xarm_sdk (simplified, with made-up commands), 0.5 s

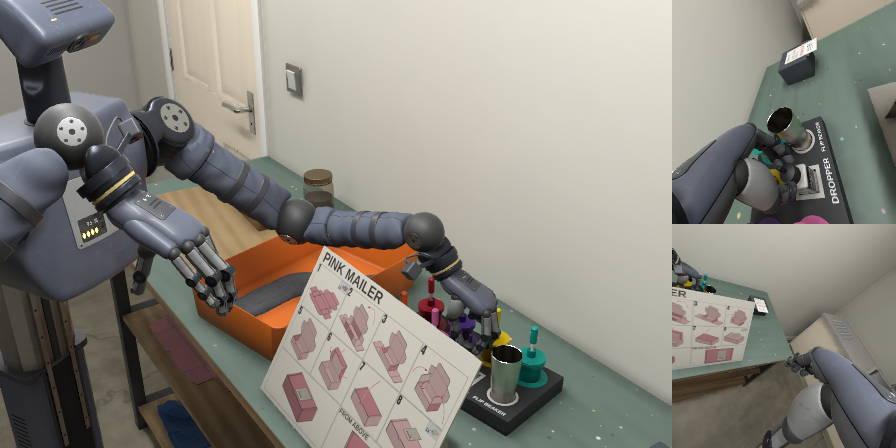R 459 -200 1321, 0 0 -100, 97 26 0, 96, tips 15 -12 123, 21 106 124, 4 106 125, -13 107 122, -28 104 102. L 672 303 990, 1 -4 -100, -100 1 -1, 18, tips 13 -29 124, 24 -63 125, 6 -62 125, -10 -43 56, -21 -42 51. Base. Camera 982 -782 1783, -42 79 -44, 89 46 -2
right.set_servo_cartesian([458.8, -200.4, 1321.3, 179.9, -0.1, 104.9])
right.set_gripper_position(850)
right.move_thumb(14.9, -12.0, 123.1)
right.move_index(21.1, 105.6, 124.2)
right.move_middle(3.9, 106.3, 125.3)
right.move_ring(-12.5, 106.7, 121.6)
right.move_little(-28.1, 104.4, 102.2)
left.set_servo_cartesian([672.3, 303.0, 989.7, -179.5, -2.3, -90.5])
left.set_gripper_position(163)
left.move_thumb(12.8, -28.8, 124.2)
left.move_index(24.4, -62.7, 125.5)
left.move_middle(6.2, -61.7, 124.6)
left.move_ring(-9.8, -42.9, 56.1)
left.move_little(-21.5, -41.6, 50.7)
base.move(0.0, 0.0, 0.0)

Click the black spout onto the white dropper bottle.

right.set_servo_cartesian([458.7, -200.5, 1321.2, 179.9, -0.1, 104.9])
left.set_servo_cartesian([671.8, 302.2, 996.6, -179.4, -2.3, -90.5])
left.set_gripper_position(251)
left.move_thumb(12.7, -24.4, 124.2)
left.move_index(24.7, -68.4, 125.5)
left.move_middle(6.2, -67.1, 124.8)
left.move_ring(-9.8, -42.9, 57.1)
left.move_little(-21.5, -41.6, 51.7)
